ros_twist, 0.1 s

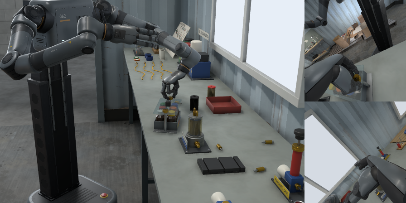R 614 -66 473, -8 97 -22, 100 7 -7, 96, tips 17 -13 122, 29 106 123, 6 107 125, -18 107 121. L 519 256 116, 0 0 -100, 47 88 0, 21, tips 17 -27 124, 25 -64 125, 6 -65 124, -13 -40 66. Base. Camera 1547 -1156 692, -59 73 -33, 78 63 0

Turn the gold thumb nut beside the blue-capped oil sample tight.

right_twist: {linear: {x: 0.000, y: 0.000, z: 0.000}, angular: {x: 0.00, y: 0.00, z: 0.00}}
right_gripper: {position: 0.096}
right_thumb: {thumb_x: 0.000, thumb_y: 0.000, thumb_z: 0.000}
right_index: {index_x: 0.000, index_y: 0.000, index_z: 0.000}
right_middle: {middle_x: 0.000, middle_y: 0.000, middle_z: 0.000}
right_ring: {ring_x: 0.000, ring_y: 0.000, ring_z: 0.000}
left_twist: {linear: {x: 0.000, y: 0.000, z: 0.000}, angular: {x: 0.00, y: 0.00, z: 0.00}}
left_gripper: {position: 0.004}
left_thumb: {thumb_x: 0.005, thumb_y: -0.031, thumb_z: -0.010}
left_index: {index_x: -0.005, index_y: 0.016, index_z: -0.008}
left_middle: {middle_x: 0.000, middle_y: 0.011, middle_z: -0.006}
left_ring: {ring_x: 0.000, ring_y: 0.000, ring_z: 0.000}
cmd_vel: {linear: {x: 0.000, y: 0.000}, angular: {z: 0.00}}
